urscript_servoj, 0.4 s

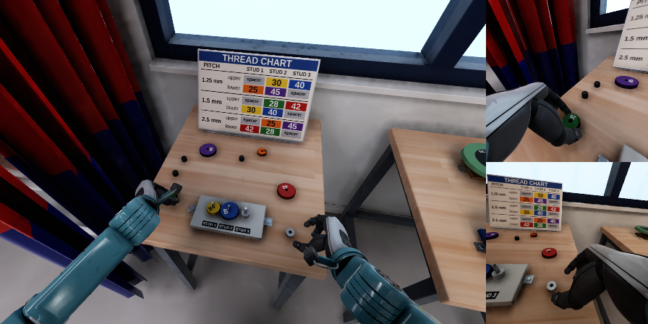R joints -10 34 -33 137 -22 -68 102, 366 -165 801, 36 45 -82, 78 -62 0, 28, tips 15 17 124, 15 76 125, 6 43 74. L joints 19 26 -37 108 -11 -70 102, 518 181 768, 38 -36 -85, -69 -72 0, 20, tips 15 -21 124, 15 -68 125, 6 -45 64. Torso joints 281. Base. Head -4 50. Camera 155 -5 1331, 64 -4 -77, -7 -100 0
servoj([-0.1822, 0.5941, -0.5829, 2.3898, -0.3844, -1.1912, 1.7742]) # right
rq_move(182) # right
set_thumb([0.015, 0.017, 0.124]) # right
set_index([0.015, 0.076, 0.125]) # right
set_middle([0.006, 0.043, 0.074]) # right
servoj([0.3254, 0.4584, -0.6513, 1.8779, -0.1940, -1.2269, 1.7886]) # left
rq_move(201) # left
set_thumb([0.015, -0.021, 0.124]) # left
set_index([0.015, -0.068, 0.125]) # left
set_middle([0.006, -0.045, 0.064]) # left
set_torso([0.281])
set_base([0.000, 0.000, 0.0000])
set_head([-0.0691, 0.8720])

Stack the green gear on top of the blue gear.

servoj([0.3657, 0.4748, -0.6739, 2.0220, -0.0982, -1.3072, 1.6701]) # left
rq_move(241) # left
set_thumb([0.016, -0.028, 0.123]) # left
set_index([0.016, -0.061, 0.124]) # left
set_base([0.000, 0.000, 0.0003])
